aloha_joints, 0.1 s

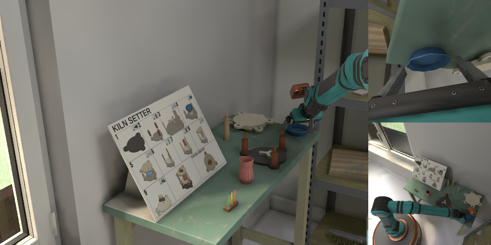R joints 18 11 110 17 18 -22, 832 -222 37, 65 -11 -75, 17 99 0, 110. Camera -683 848 789, 87 -33 -37, -37 -93 -3
[0.306, 0.198, 1.919, 0.299, 0.315, -0.391, 1.00]

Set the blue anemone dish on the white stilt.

[0.301, 0.226, 1.909, 0.297, 0.298, -0.385, 1.00]
